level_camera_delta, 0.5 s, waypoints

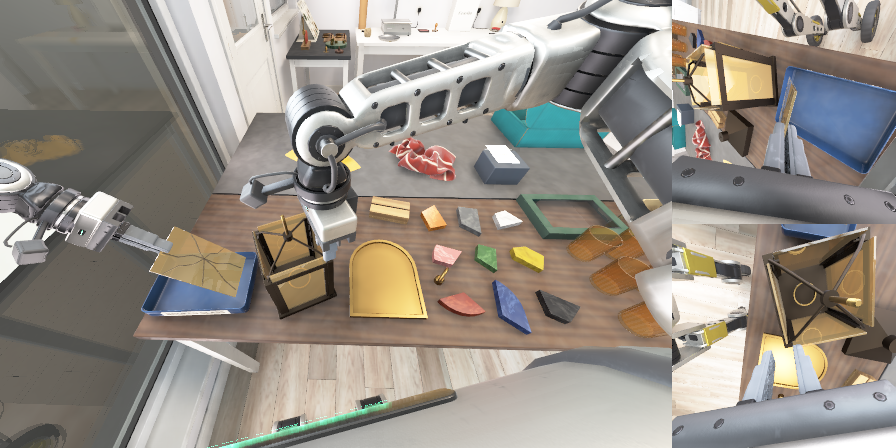R -18 318 214, -1 100 0, -40 0 92, 24. L -337 365 244, 64 77 2, -77 64 -2, 2. Base. Head -11 50. Camera 1340, 0 77 64, 100 0 0

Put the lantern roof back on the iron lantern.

R601515580501502500521 L500499500500500500498 B500500500
